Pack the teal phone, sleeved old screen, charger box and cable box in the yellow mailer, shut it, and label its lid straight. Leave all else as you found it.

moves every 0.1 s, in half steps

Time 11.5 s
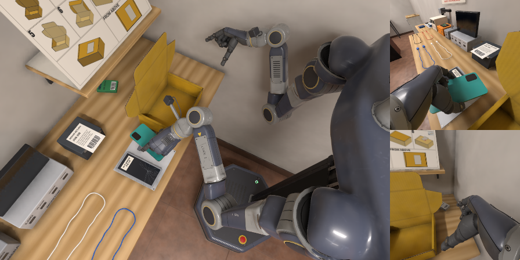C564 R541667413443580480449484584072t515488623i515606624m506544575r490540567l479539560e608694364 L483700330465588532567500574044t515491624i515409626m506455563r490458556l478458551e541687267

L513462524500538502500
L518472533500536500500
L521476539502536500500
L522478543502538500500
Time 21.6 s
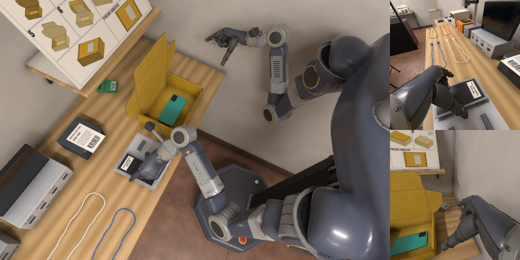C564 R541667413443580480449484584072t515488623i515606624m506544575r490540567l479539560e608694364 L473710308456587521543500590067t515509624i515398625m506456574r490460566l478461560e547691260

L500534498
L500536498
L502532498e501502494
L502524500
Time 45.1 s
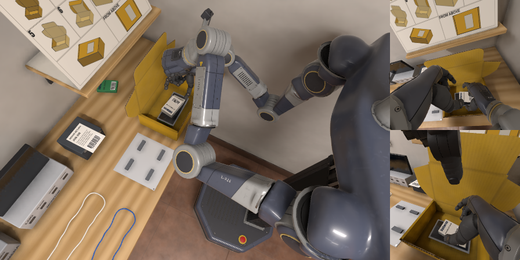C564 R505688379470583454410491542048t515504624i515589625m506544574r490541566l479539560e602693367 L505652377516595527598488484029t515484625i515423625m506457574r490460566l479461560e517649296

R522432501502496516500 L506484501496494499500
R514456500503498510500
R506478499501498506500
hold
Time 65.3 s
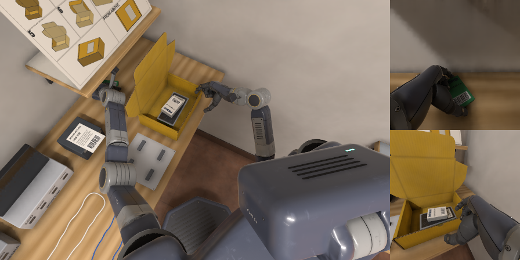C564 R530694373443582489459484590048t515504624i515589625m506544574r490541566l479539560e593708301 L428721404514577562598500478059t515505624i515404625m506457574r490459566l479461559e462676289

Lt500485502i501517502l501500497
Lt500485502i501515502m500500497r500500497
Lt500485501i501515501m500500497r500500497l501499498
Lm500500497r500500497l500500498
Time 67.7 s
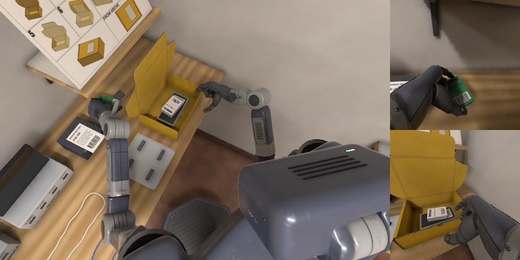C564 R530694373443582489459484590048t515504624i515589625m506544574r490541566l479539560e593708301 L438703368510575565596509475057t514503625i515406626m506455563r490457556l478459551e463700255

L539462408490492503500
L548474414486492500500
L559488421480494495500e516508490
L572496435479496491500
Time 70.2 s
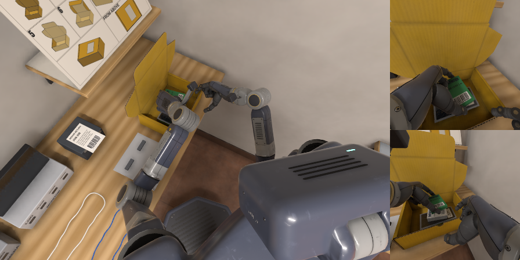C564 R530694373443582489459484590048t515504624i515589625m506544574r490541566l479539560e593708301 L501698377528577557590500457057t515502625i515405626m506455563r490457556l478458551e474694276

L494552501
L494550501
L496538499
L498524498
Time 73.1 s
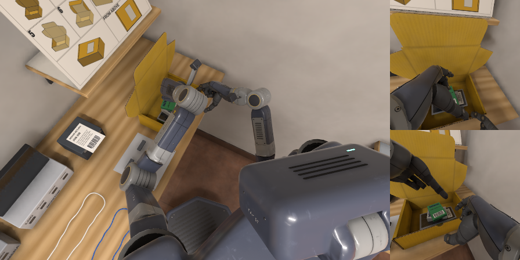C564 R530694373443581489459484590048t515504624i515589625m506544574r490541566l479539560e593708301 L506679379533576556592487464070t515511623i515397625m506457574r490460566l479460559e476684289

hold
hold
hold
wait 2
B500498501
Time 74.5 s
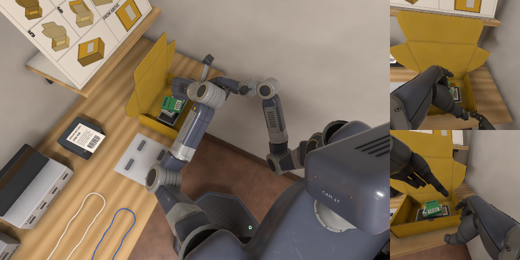C564 R539694379446582481446484582048t515504624i515589625m506544574r490541566l479539560e612708317 L515679381524576561597487478070t515511623i515397625m506457574r490460566l479460559e499683289

B490437546
B490438545
B491440543
B491444540
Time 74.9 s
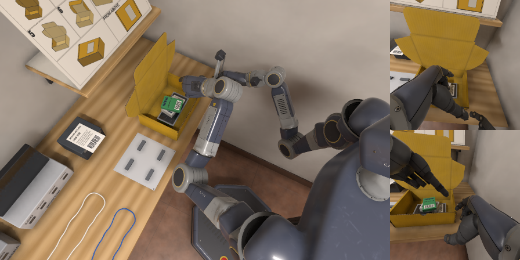C564 R547694386449581473435484574048t515504624i515589625m506544574r490541566l479539560e628708335 L522679385515576563599487492070t515511623i515397625m506457574r490460566l479460559e519683291

B492450536
B493458530
B494467524
B495477517
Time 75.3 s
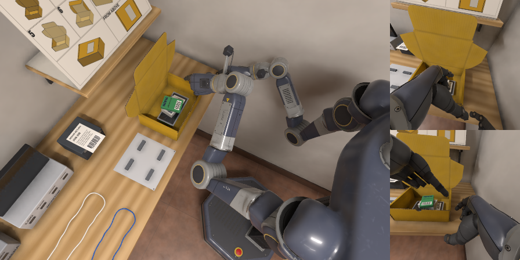C564 R551694392451581468428484568048t515504624i515589625m506544574r490541566l479539560e637708348 L527679388509576564599487501070t515511623i515397625m506457574r490460566l479460559e533683294

B498487509
hold
hold
hold
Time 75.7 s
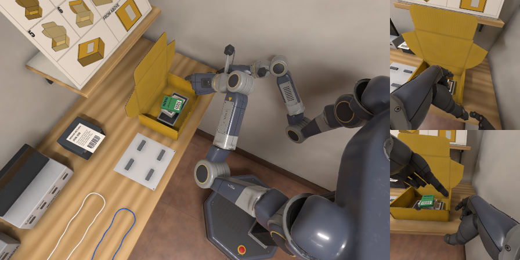C564 R551694392452582467427484566048t515504624i515589625m506544574r490541566l479539560e638708350 L527679389508576564599486503070t515511623i515397625m506457574r490460566l479460559e535683295

hold
hold
hold
hold
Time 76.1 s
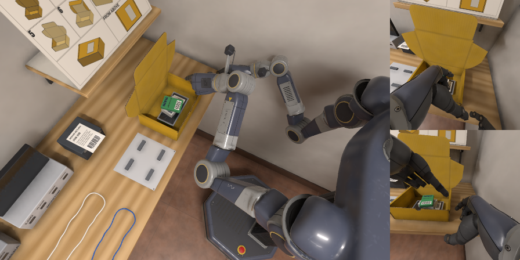C564 R552694392452581467427484566048t515504624i515589625m506544574r490541566l479539560e638708350 L528679389508576564599487503070t515511623i515397625m506457574r490460566l479460559e535683295

hold
R484498502501496496500t501501500 L493490495497502506500t500499501i500499500
R464496509501490494500t501506500i500495500m500500499r500500499l500500499 L483482492494502513500t500495501i500503501
R439494520500484488500t500504500i500497500m501500500r500499500l500499500 L471472488491504523500t500492502i500505501r500500499
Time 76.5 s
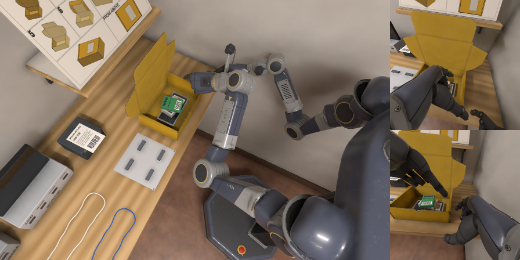C564 R548694393455583466424485564046t515505624i515588626m506544574r490541566l479539559e636706355 L525677388505578563600491502068t515510623i515397625m506457574r490460566l479460559e534681295

R416494527500478484500t500505500i500496500m500500501l500500501 L462462483486506530500t500495501r500499500
R405492527500474482500t500505500i500495500m500500501l500500501 L456456482485506532500t500496500i500504500
R410492526500474482500 L458456480485506534500i500504500
R431492519500482488500t500504500i500495500 L458456480485506534500i500504500
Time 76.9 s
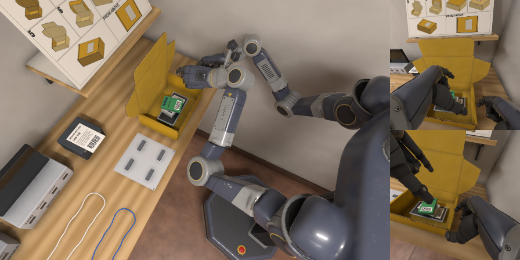C564 R529693400474587459413497548036t515511624i515582626m506544575r490540566l478539560e622693377 L516668384488583554599516497057t515503625i515404626m506457574r490459566l479460559e528676295

R456494510501490494500t500503500i500496500 L458456480485506534500t500496499i500504500
R479496503503494496500t500503500 L458456480485506534500i500504500e467470489
Rt500503500i500496500m500500499r500500499l500500499 L458456480485506534500t500495500i500504500e466470485
Rt500502500i500499500r500501500 L458458482485506534500t500494500i500504500
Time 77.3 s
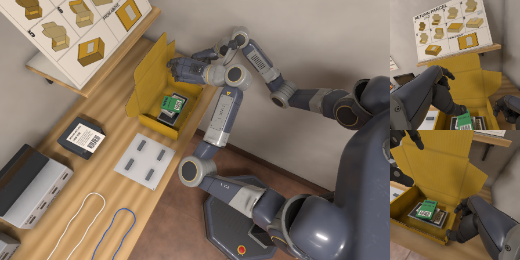C564 R523693401480589458410500543031t515515624i515578626m506544574r490540566l478539560e617687381 L505659380468584545591540490050t515499624i515409626m506457574r490459566l479460559e521670293

Rt500504500i500495500r500500499 L458458482485506534500t500494500i500504500
Rt500500501i500501500r500500501 L458460480485506534500t500495500i500504500
Rt500499500m500500501 L458458480485506534500t500492500i500508500
L458460482485506534500t500495500i500504500
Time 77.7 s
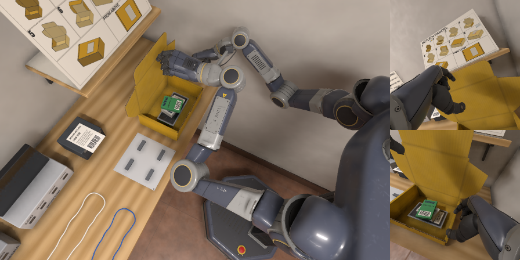C564 R523693401480589458410500543029t515516625i515577626m506544574r490540566l478539559e617687381 L495650376449578537577560479040t515491624i515416626m506457574r490459566l479460559e515665288

L458460482485506532500t500496500i500504500e470476470
L466468483488504527500t500497500i500505500
Rr500500499 L478476487493504519500t500497500
L489488492497502510500t500496500i500504500
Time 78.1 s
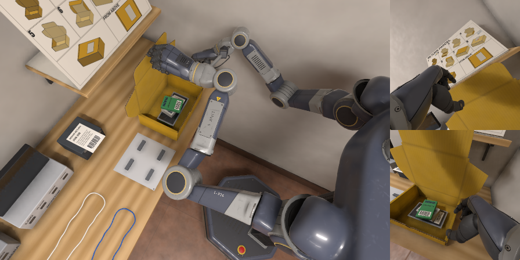C564 R523693401480589458410500543030t515516624i515578626m506544575r490540566l478539559e617688381 L487643373435569532562572471032t515486624i515422626m506457574r490459566l479460559e510661283

Lt501500500i500501500
Lt500496500i500506499r500500499
Lt500498500i500501500r500501500
R500500498 L500500500t500495500i500504500r500500499
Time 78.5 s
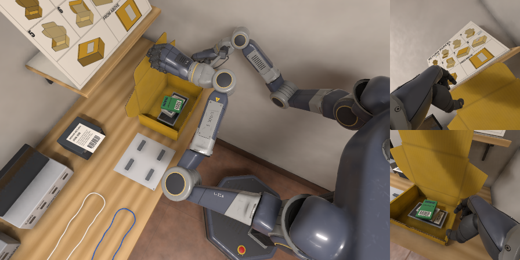C564 R523693401480589458410500543030t515516624i515578626m506544575r490540566l478539559e617688381 L486642373434568532562573470026t515483624i515426625m506457574r490460566l479460559e510661282

R500506498 L490502503t500499500i500498500r499500500
R502516498 L479504507i500499500
R502530498 L468512512
R500538498 L464520515502500502500t500498500i500502500
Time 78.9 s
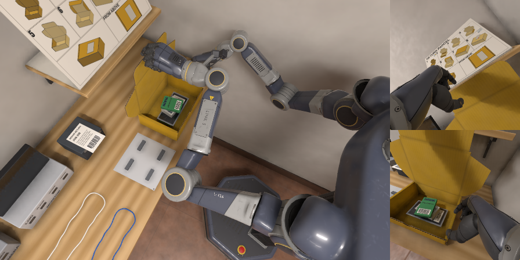C564 R524698401480589458410500543030t515516624i515578626m506544575r490540566l478539559e618689379 L481644375434568532562573470026t515482624i515425625m506457574r489460566l479460559e510662282

R500532498 L474530511503500506500t500496500i500504500r501500500
R501522496 L489538505505500511500t500497500i500503500e502520484
R502510498 L498534500510500517500t500497500i500503500
L500526498513500524500t500493499i500507499m500500498r500500498l500500499
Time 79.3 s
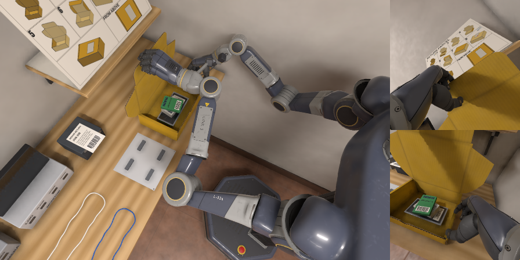C564 R524701401480589458410500544030t516516624i515578626m506544575r490540566l478539559e619691378 L478651377427559535553581475020t515478624i515429625m506457574r490460566l479460559e511666279

L502518498514500528500t500499500i500502500m500500501r499500500l500501500
L505514497516500530500t500496499i500505499m500500499r500500499
Rt498500501 L511514493516500532500t500501500i500499500m500500501r500500501l500500501
L515514492514500532500t500505501i500498500
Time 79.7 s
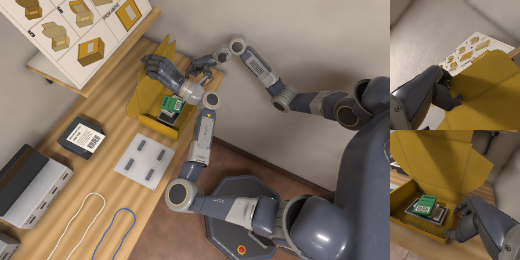C564 R524701401480589458410500544029t517516625i515578626m506544575r490540566l478539559e619690378 L479653376416536541533593485018t515475624i515427625m507457573r490460565l478461559e512672275

Rt497500501 L524522487513500526500t500506501e506516487
Rt497499500 L533528482509500519500t500506501i500501500
L535534483t500505501
Rt496499499 L530542484498500498500t500499500i500503500
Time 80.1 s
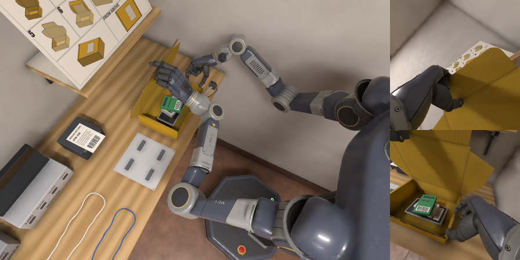C564 R524701401480589458410500544029t516517625i515578626m506544575r490540566l478539559e618690378 L487656373413523543521597490031t515482625i514415625m507457574r490460566l478461560e514676273

L524546487493500489500t500490498i501512499m500500499r500500499l501500499
Rt496498500 L518550488490500483500t501484497i502522499m500500497r500500497l501500497
Rt497497500 L509556493487500476500t501485497i502527499m500500497
Rt497497500 L503554496485498474500i502523499m500500497r500500497l501500497
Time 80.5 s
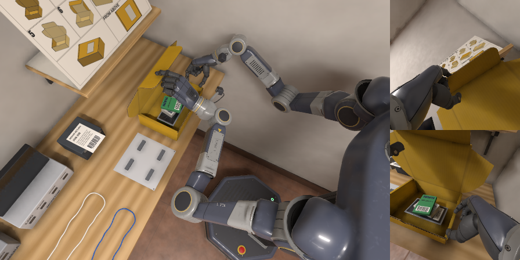C564 R524701401480589458410500544029t515516624i515578626m506544575r490540566l478539559e618690378 L491665370416536542532593484015t516466622i514414625m507458569r490460563l479461557e517680270

R499508496500500500500 L500538498485498474500i502521498m500500497r500500497l501500498e504506503
L503528496486500472500t500499500m500500497r500500497l500500498e499500504
L516494490486500472500t500499500i502517498m500500497r500500497l500500498
L535464481486500472500t499516503i500500501m499500506r500499504l500500504
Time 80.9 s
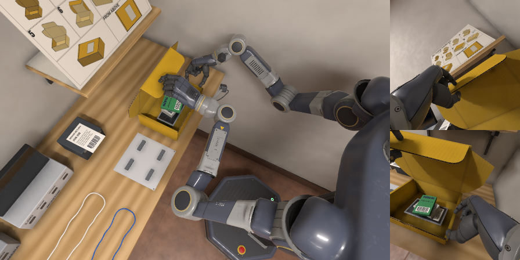C564 R523701401480588458410500544030t515515624i515577625m506544575r490540566l478539559e618690378 L494667369425555537550583476004t516464622i516431624m507458566r490460560l479461554e517681272

Rt496499500i499501500 L552454473486500472500i500496501
R503506496 L559460468486500472500i499495501m500499506
L542484457492502471500t500505500i500498500m500498503r500500502l500500502e503498508
Ri500501500 L511512447500504470500t500503500i500499500e502516468
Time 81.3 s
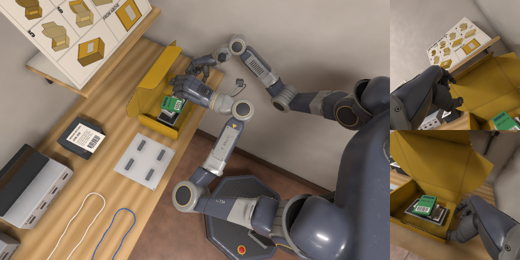C564 R523701401480588458410500544030t514515624i515577625m506544575r490540566l478539559e618690378 L505662361440573533566569470024t515479624i515424626m506457574r490459565l479461559e518679276

Ri500501500 L474536438508506469500e508540426
L452550435513506467500t500503500e520554400
Rt498500501i500501500 L443556434515506468500e535554392
L442556435515508468500t500502500i500499500e549550396
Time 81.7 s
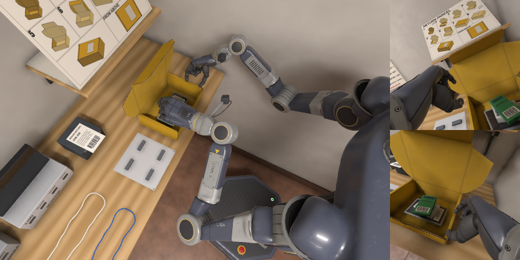C564 R523701401480588458410500544031t514515625i515578625m506544575r490540566l478539559e618690378 L495674347461581543580553472027t515482624i515424626m506456574r490459566l479461560e522690256

L444558436515508468500e557544407
L448554438515506468500t500502500e557534423
Ri500499500 L460540452513504476500t500501500e544522447
L472526468508504485500
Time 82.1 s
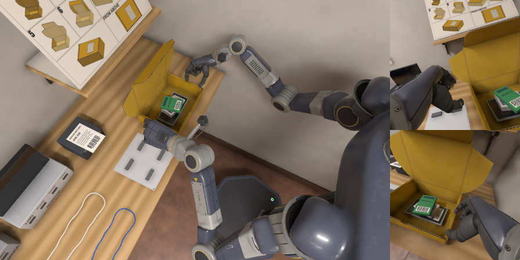C564 R523701401480588458410500544030t514516625i515578625m506544575r490540566l478539559e618690378 L486684336480582553588539473029t515484624i515423626m506456574r490459566l479461560e534698239

L486514484503502492500
hold
Rt499500499
hold
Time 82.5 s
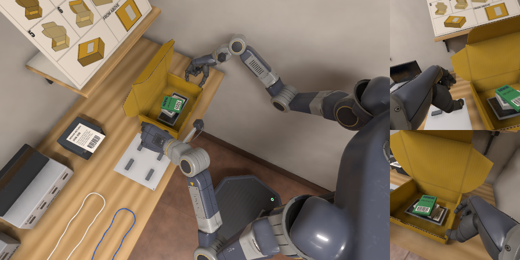C564 R523701401480588458410500544030t515516624i515578625m506544575r490540566l478539559e618690378 L485685335482582554589537473029t515484624i515423626m506456574r490459566l479461560e536698237

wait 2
L502500500
hold
L500502500
hold
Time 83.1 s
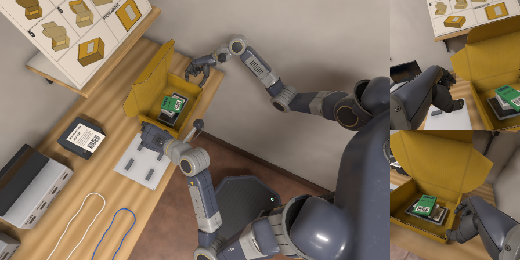C564 R523701401480588458410500544030t515515624i515577625m506544575r490540566l478539559e618691378 L485686335482582554589537473029t515484624i515423626m506456574r490459566l479461560e536698237

Ri501500500
hold
L498498500498500498500
Rt499501501i500501500 L492496503495498493500
L481492505490492486500
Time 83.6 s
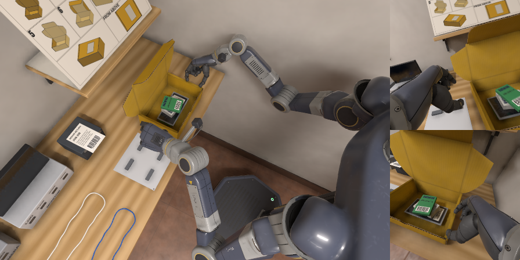C564 R523701401480588458410500544030t515516624i516578625m506544575r490540566l478539559e618691378 L484685335484584552590534473029t515484624i515423626m506456574r490459566l479461560e533697238

L471488508485490478500
L464486511481488473500
L462484511480486471500
Ri500499500 L460486513481488473500
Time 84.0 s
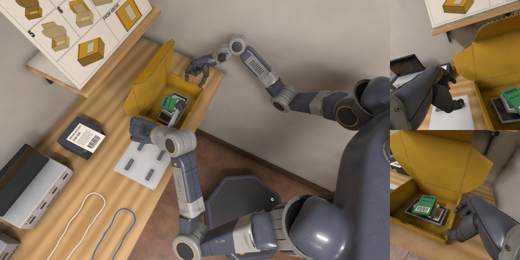C564 R523701401480589458410500544030t515516625i515578625m506544575r490540566l478539559e618690378 L476683337497592540597513478029t515484624i515423626m506456574r490459566l479461560e517685247

L457492516485490480500
L450500523490494486500e467454536
Rt499501499 L446510529e478464527
L459512533502500498500
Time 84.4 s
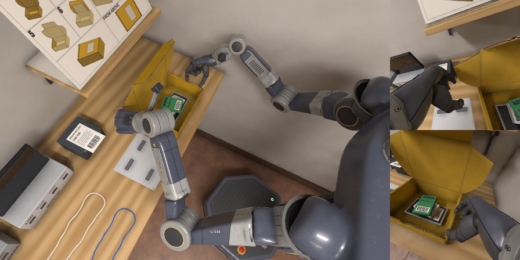C564 R523701401480589458410500544030t515516625i515577625m506544575r490540566l478539559e618690378 L466683342506595532598500482029t515484624i515423626m506456574r490459566l479461560e510674255

L489508539506504499500
L516502530508504501500
L535500511510504499500
Ri499501500 L543498496512502498500
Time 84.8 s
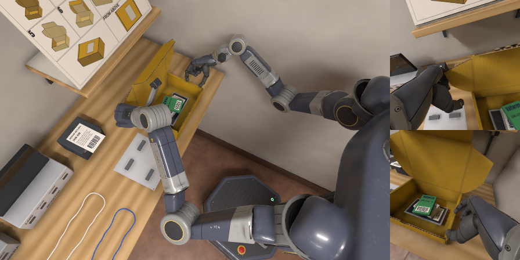C564 R523701401480588458410500544030t515515624i516577625m506544575r490540566l478539559e619690378 L468684348508593537598500479029t515484624i515423626m506456574r490459566l479461560e511676257

L546498490514500498500
L549498499514496498500
L549498511510488499500
L549500523504480499500e505506525
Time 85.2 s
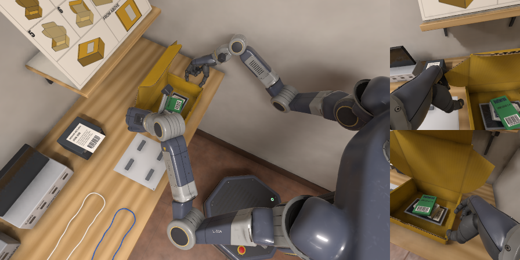C564 R523701401480589458410500544030t514515624i514578625m506544575r490540566l478539559e619690378 L477684347507588546599501485032t515484624i514417626m506456574r490459566l479461560e515682255

Rt501502501 L548500533500476498500i501507499
L541498538500474500500i501508499
L537498541500472500500i502508499
L529498540500474500500i502507500
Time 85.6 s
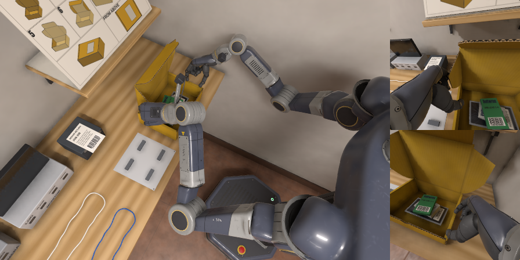C564 R524701402480589458410500544030t515516625i515578625m506544575r490540566l478539559e618691378 L485684355498588547600500505030t515484624i514421625m506456574r490459566l479461560e516681265

L519496537500478500500
L503494519498490502500
Ri501500500 L482492487494512501500i501505500
Rt500498500i501503500 L467492461492528501500e483494451
